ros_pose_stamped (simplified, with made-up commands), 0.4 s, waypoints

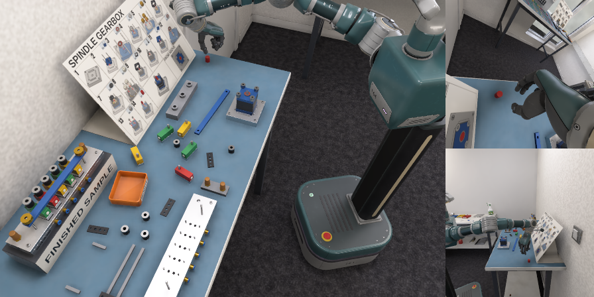R 567 -415 82, -1 2 -100, -88 -48 -1, 28, tips 15 25 124, 24 68 125, 7 69 125, -10 40 66, -21 39 60. Base. Camera 713 699 915, -11 -60 -79, -99 17 0
pose: {position: {x: 0.5670, y: -0.4147, z: 0.0825}, orientation: {x: -0.859, y: 0.512, z: 0.009, w: 0.009}}
gripper: {position: 0.0280}
thumb: {thumb_x: 0.0150, thumb_y: 0.0253, thumb_z: 0.1239}
index: {index_x: 0.0237, index_y: 0.0680, index_z: 0.1251}
middle: {middle_x: 0.0065, middle_y: 0.0687, middle_z: 0.1249}
ring: {ring_x: -0.0096, ring_y: 0.0400, ring_z: 0.0658}
little: {little_x: -0.0213, little_y: 0.0391, little_z: 0.0595}
base: {forward: 0.0000, left: 0.0000, turn_left: 0.000}

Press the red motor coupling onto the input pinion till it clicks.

pose: {position: {x: 0.5812, y: -0.4465, z: 0.0584}, orientation: {x: -0.924, y: 0.382, z: 0.005, w: 0.005}}
gripper: {position: 0.0281}
thumb: {thumb_x: 0.0151, thumb_y: 0.0251, thumb_z: 0.1239}
little: {little_x: -0.0210, little_y: 0.0384, little_z: 0.0588}
